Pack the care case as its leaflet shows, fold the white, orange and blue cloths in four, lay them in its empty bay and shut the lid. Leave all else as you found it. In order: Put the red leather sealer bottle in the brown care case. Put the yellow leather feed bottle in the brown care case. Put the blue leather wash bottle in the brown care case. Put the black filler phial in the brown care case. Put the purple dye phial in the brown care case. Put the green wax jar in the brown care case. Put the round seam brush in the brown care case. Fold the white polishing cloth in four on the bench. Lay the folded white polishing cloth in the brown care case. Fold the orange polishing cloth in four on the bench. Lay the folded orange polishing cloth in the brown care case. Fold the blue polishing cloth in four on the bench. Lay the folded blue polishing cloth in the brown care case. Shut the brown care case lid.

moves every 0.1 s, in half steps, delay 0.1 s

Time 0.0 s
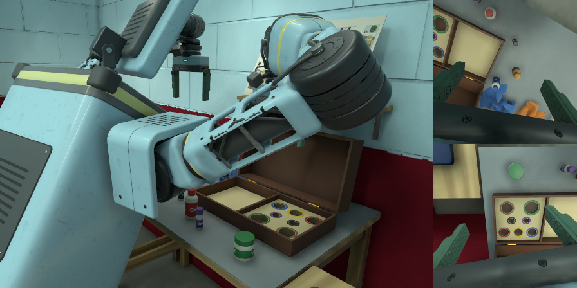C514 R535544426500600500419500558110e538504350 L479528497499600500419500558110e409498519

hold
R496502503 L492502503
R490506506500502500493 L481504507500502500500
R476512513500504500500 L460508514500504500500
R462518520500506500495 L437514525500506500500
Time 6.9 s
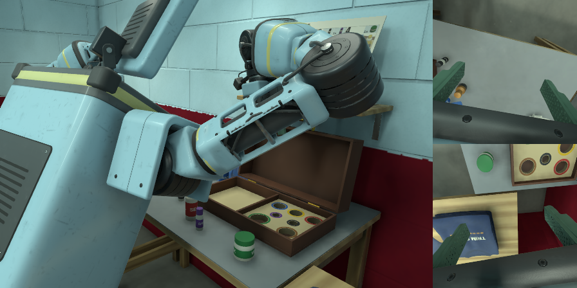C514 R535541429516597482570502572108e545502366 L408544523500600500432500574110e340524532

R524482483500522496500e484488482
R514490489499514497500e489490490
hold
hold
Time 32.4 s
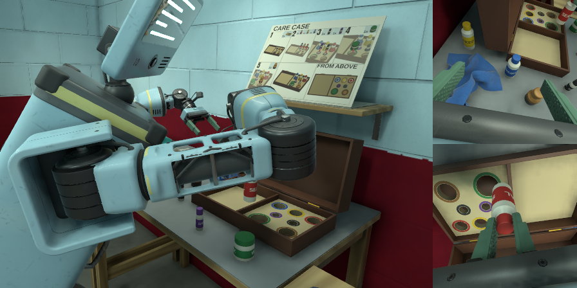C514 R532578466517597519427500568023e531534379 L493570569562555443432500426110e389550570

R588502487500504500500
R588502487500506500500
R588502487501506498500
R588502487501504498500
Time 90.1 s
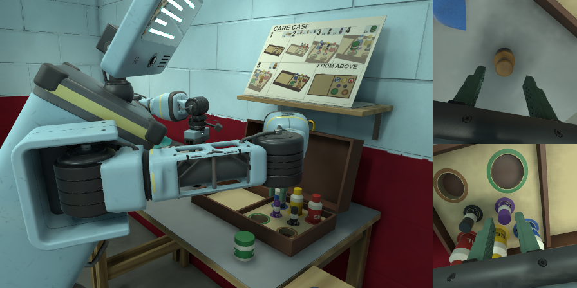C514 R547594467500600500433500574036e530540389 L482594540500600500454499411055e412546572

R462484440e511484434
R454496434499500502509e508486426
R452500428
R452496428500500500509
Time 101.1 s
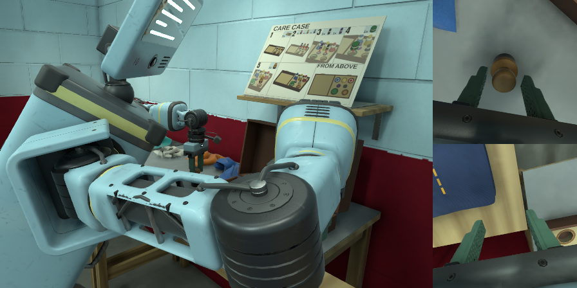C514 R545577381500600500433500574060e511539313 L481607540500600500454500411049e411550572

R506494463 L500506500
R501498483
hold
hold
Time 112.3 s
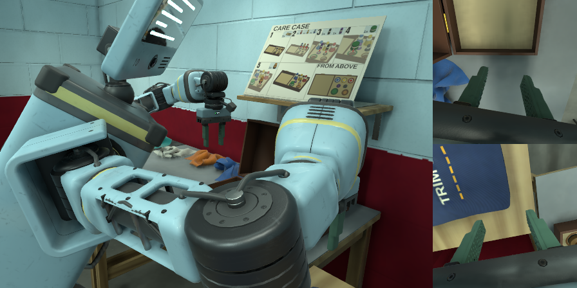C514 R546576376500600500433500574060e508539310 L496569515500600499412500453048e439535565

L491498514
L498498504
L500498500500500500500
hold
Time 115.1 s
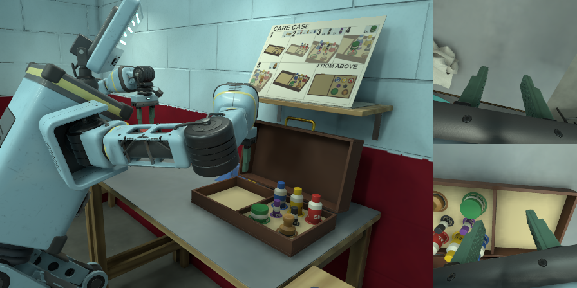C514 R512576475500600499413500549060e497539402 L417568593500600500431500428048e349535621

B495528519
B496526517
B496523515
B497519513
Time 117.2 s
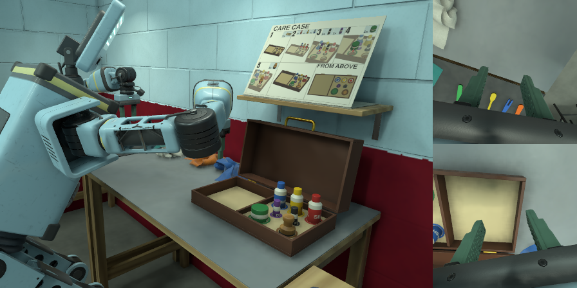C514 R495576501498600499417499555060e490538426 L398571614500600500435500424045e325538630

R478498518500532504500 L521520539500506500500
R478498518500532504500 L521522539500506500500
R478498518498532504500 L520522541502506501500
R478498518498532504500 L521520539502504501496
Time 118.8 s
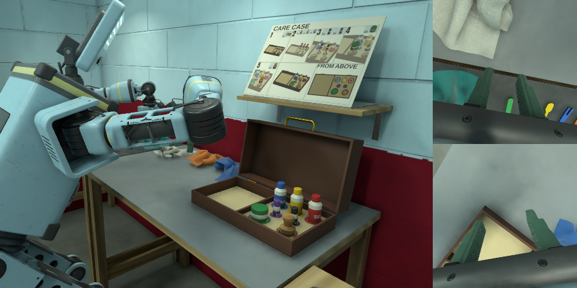C514 R476574516488599503498497600060e493533439 L416589648500600500424499435034e342545629

R480498519498532504500e501492516 L518532526501504498500e520506496
R480498519500532504500 L517534521
R478498518500532504500 L515542516
R478498518498530504500 L514544513502500501497
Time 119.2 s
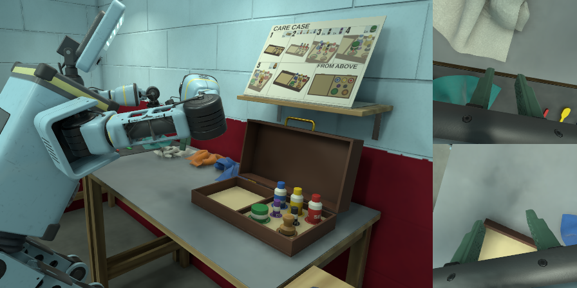C514 R472574520486599505522498598060e493531443 L419597653500600500423500437031e347548628

R478498518498530504500 L512544512
R481498517498528504500 L512542512
R485498513498522504500 L509532509
R492500507501514503500 L505518504
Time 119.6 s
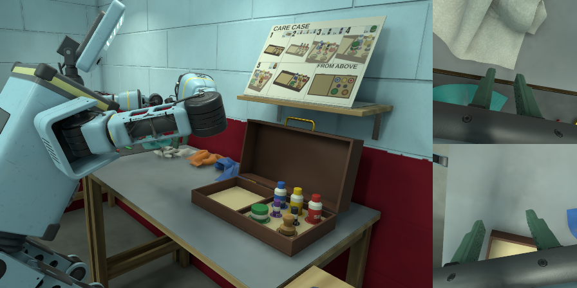C514 R467574524485599507542500591060e494530446 L422606656500600500423500437028e350551627

L504506502
R500500500
R500500500500500500500
hold
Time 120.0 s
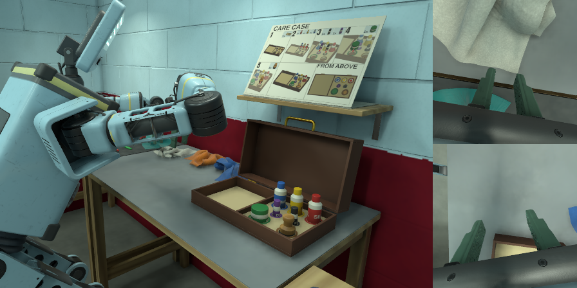C514 R467574525484598508546500589060e494530446 L423607656500600500423500437028e351552627

L498502499
L499504497
L501510498
L501518498
L500526496
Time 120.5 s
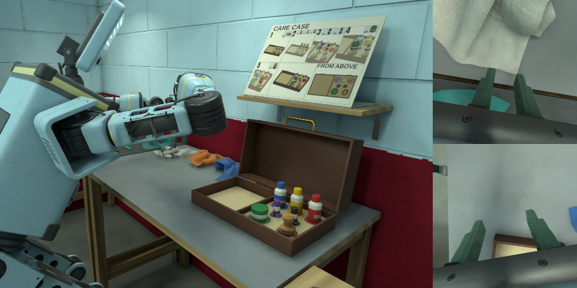C514 R467574525484598508546500589060e494530446 L423609656500600500423500437028e351553627

L500530496
L500530496
L499530497
L501528498
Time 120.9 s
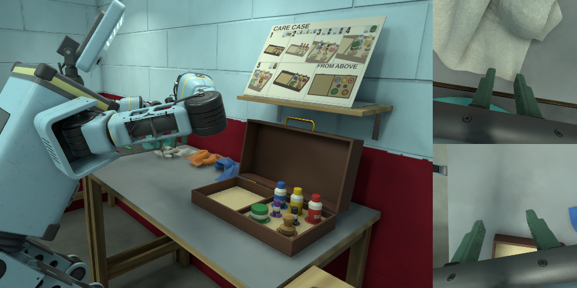C514 R467574525484598508546500589060e494530446 L423615655500600500423500437028e350556627

L500522500
L500514500
hold
hold
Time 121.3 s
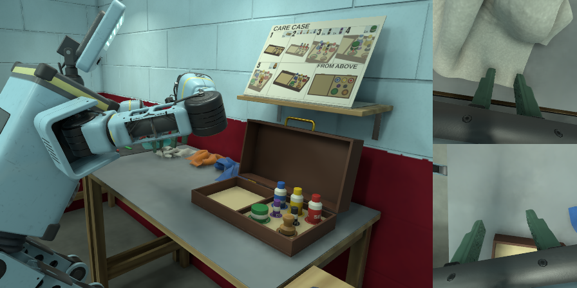C514 R467574525485598508546500589060e494530446 L423619655500600500423500437028e351557627

hold
L500504500
L500504500500500500494
hold
hold
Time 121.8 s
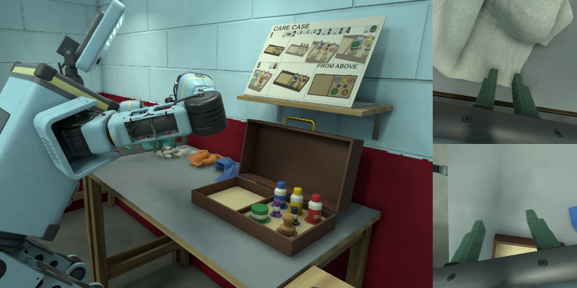C514 R467574525485598508546500589060e494530446 L423619655500600500423500437022e351557627

hold
L500504500500500500496
hold
L500504500500500500494
hold
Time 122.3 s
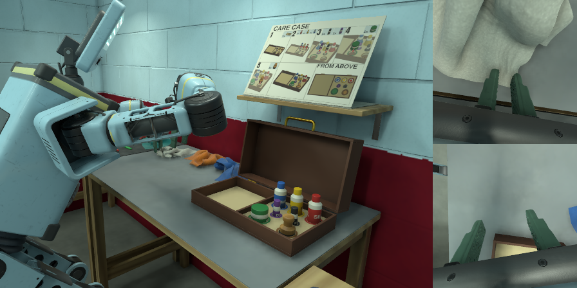C514 R467574525484598508546500589060e494530446 L423619655500600500422500437014e351557627

L500506500500500500496
hold
L500504500500500500495
hold
hold
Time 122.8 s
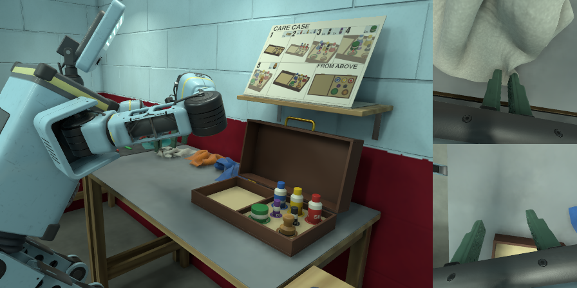C514 R467574525485598508546500589060e494530446 L423619655500600500422500437010e351557627

hold
L500504500500500500495
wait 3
L500504500500498500496
hold
hold
L500498500
L500490500
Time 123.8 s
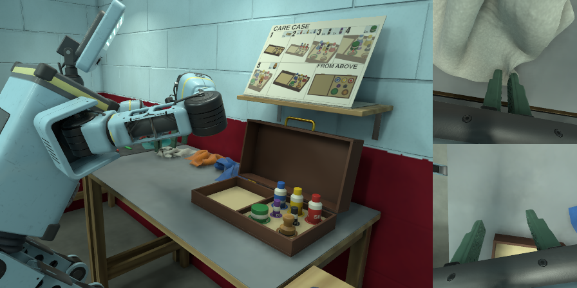C514 R467574525485598508546500589060e494530446 L423619655500600500423500436010e350557627

L501474498
L500464496
L502458492500502500497
L502452487
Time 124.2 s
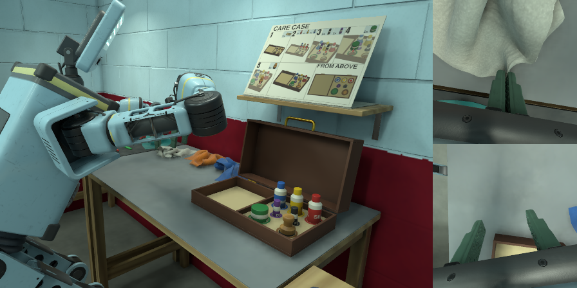C514 R467574525484598508546500589060e494530446 L423613654500600501423501436002e350554627

L501454483
L505452480
L503456479
L505458480
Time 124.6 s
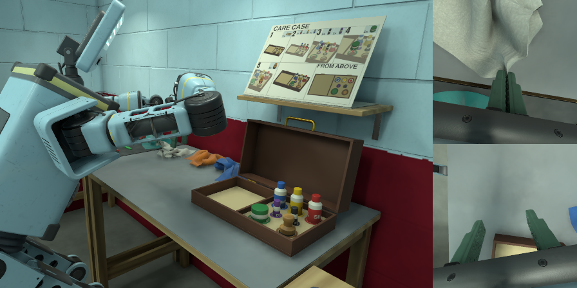C514 R467574525484598508546500589060e494530446 L423603650500600501422501437002e349550628

L502472486497500501500
L502482492
L502492496
L501498498
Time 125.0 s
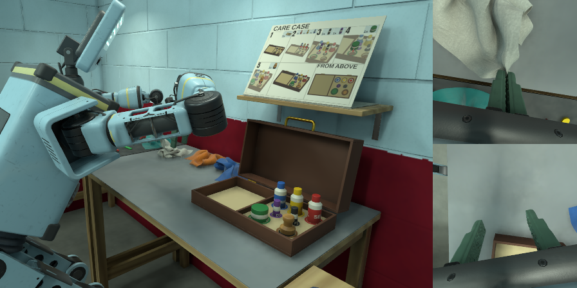C514 R467574525484598508546500589060e494530446 L424597648500600500423500437002e350548628

hold
hold
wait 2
R501500503501502503500 L500492496
R500500504505502504500 L502480487501498498500
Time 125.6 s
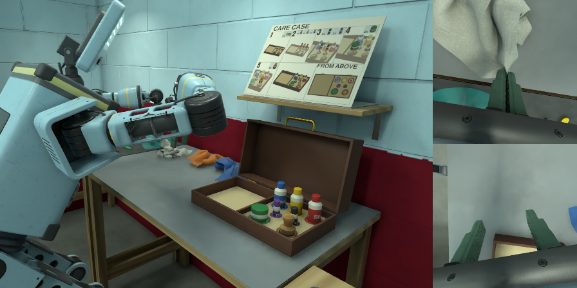C514 R467574525484598508547500588060e494530446 L424597647500600500422500437002e349548628

R500500509509504509500 L504460478499498497500
R501502512513506515500 L507446468496498498500
R502502514514508518500 L507436461496498498500
R501502516514508518497e499512479 L508438460496498498500e500470496
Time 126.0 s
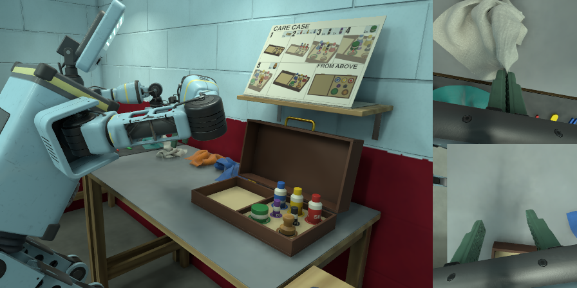C514 R467574527475595517550498586060e494534443 L425586641501600498424500435002e349544628

R501502516516510518500 L507436461497498496500e502466496
R499500515516508517500 L507436461497498496500
R501500516516508517500 L508434460496498498500
R501502516516508518500 L508436460496498498500
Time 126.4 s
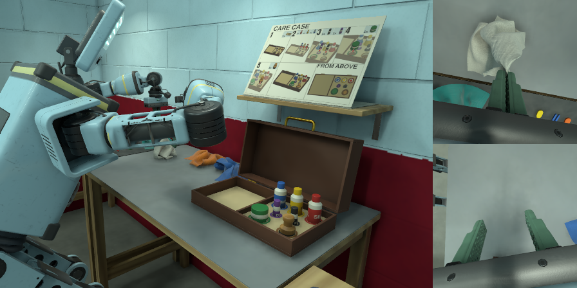C514 R467574531465589530556495583057e494537438 L427572632504600496425500434002e350537627

R502500514516510518500 L507436461496498498500e509466491
R502500514514508518500 L506436461497498496500e505452489
R501500516516508517500 L509438458495498496500e506454487
R501500516516508517497 L513442455495498497500e510460485
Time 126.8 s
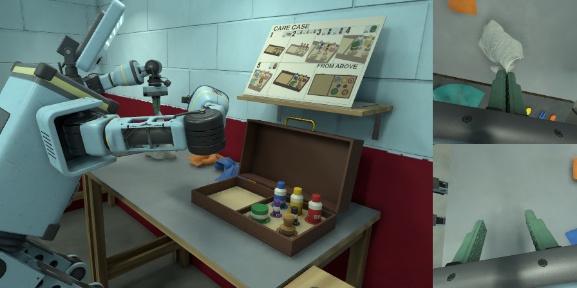C514 R467574534455579542562494578057e493541435 L429558624506600494426500433002e352528624

R504498515516508518500 L516444452495498497500e517464484
R504500515516508518500 L518448449495500496500e517468484
R504500515514510518500 L521450446494500495500e514462480
R502500514515508516500 L521450446494500495500e517458477
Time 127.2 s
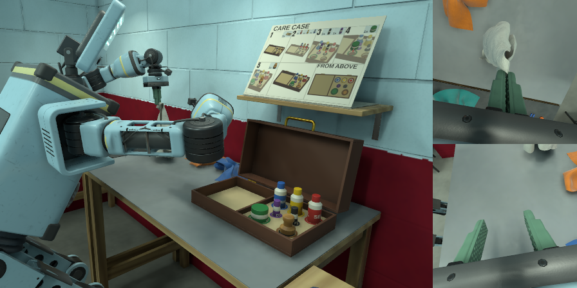C514 R468574538448567553568495573054e493545432 L433547613509599490426500433002e356520620

R504498515516508517500 L519448447495500496500
R504498515516508518497 L520448445496500494500
R504498515516508518500 L521450446494500495500
R504500515516510518500 L521450446494500495500
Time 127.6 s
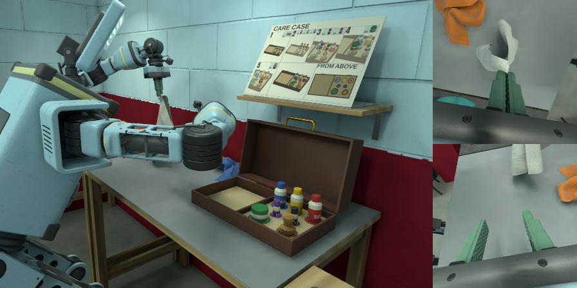C514 R468574541444554563573496568051e492549429 L437536601512598486426500432002e360513616

R505498513514510518500 L521450446495500496500
R505498513515508516500 L520448445495500496500
R505498513516508517500 L519452447494500495500
R505498513515508516500 L519454451494500495500
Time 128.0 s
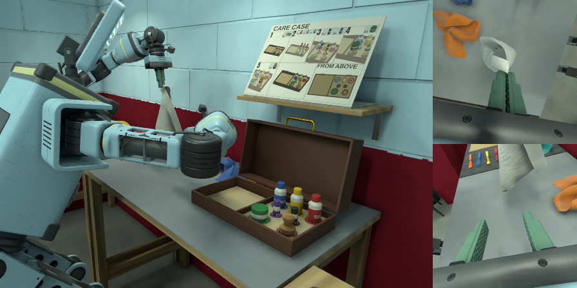C514 R469574544442539572578498563051e491554427 L441525590516597483426500432002e366508609

R502500510510506511500 L515466465
R501500507507502508500 L509480477499500497500
L503490488
hold
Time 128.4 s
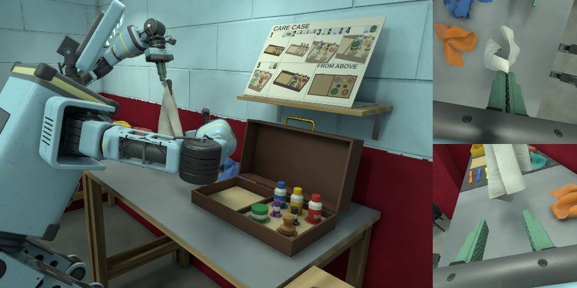C514 R470574546442531575579500561051e491556427 L444520584518597481426500432002e368505606

hold
hold
hold
hold
